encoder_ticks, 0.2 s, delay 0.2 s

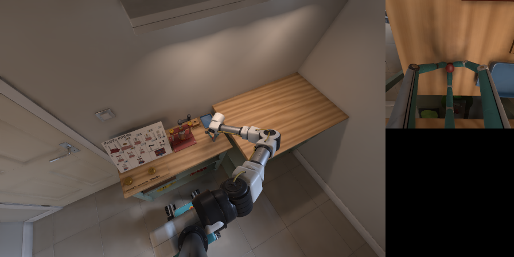R joints 50 66 -83 96 69 -63 64, 481 -448 13, 0 0 -100, 87 -50 0, 19, tips 0 -16 199, 14 8 200, -14 8 199. Torso joints 464. Camera 37 -40 1212, 44 -21 -87, -44 -90 0
2620,2797,1108,3144,2833,1327,2782,19,0,-16,199,14,8,200,-14,8,199,464

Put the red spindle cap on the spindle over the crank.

2623,2802,1110,3153,2834,1322,2785,3,0,-7,196,1,1,194,-1,1,194,464
